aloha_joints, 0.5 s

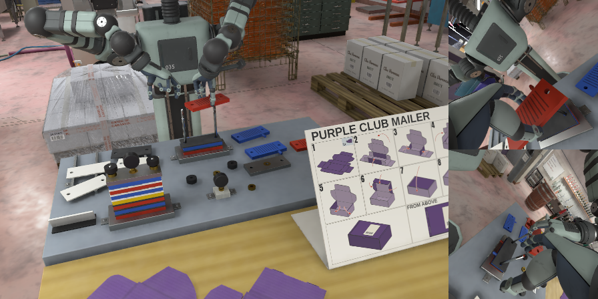R joints 137 51 63 125 41 -30 -80, 383 -101 214, 0 0 -100, 15 99 0, 69, tips 13 -2 104, 20 80 105, 5 80 105, -8 34 55. L joints 132 1 31 78 -17 -88 -121, 432 29 198, 0 0 -100, 97 26 0, 52, tips 13 -6 105, 20 -70 105, 5 -70 105, -8 -36 47. Torso joints 669. Base. Camera 1526 -210 648, -84 22 -49, 28 96 -4
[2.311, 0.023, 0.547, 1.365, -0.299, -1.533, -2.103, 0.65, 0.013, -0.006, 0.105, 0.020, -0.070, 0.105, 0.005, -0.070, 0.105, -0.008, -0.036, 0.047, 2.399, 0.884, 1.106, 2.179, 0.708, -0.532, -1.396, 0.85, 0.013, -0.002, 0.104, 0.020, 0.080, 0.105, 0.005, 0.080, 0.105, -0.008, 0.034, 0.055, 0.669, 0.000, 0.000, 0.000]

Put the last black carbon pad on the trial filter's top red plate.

[2.289, -0.105, 0.571, 1.287, -0.375, -1.628, -2.187, 0.46, 0.013, -0.024, 0.103, 0.019, -0.061, 0.104, 0.006, -0.062, 0.103, -0.008, -0.036, 0.047, 2.371, 0.749, 0.799, 1.976, 0.803, -1.030, -2.544, 0.86, 0.013, -0.002, 0.104, 0.020, 0.080, 0.105, 0.005, 0.080, 0.105, -0.008, 0.034, 0.055, 0.668, 0.000, 0.000, 0.000]
